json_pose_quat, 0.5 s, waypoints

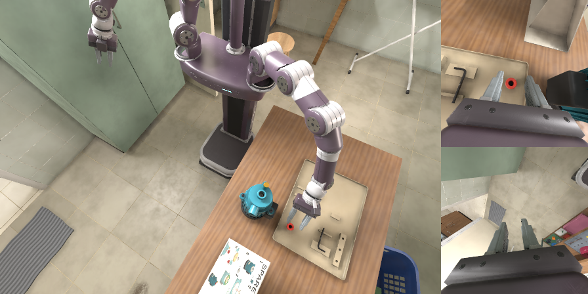R 327 -428 420, 31 -29 -90, -54 73 -42, 30. L 462 577 96, 71 1 -70, 2 -100 1, 46. Base. Camera 684 369 1004, -37 -25 -89, -50 87 -3
{"right": {"position": [0.327, -0.428, 0.420], "rotation": [0.104, -0.315, 0.924, -0.192], "gripper": 0.030}, "left": {"position": [0.462, 0.577, 0.096], "rotation": [0.001, -0.923, -0.009, -0.385], "gripper": 0.046}, "base": [0.000, 0.000, 0.000]}

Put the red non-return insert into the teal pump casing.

{"left": {"position": [0.471, 0.579, 0.041], "rotation": [0.004, -0.923, -0.007, -0.384]}}
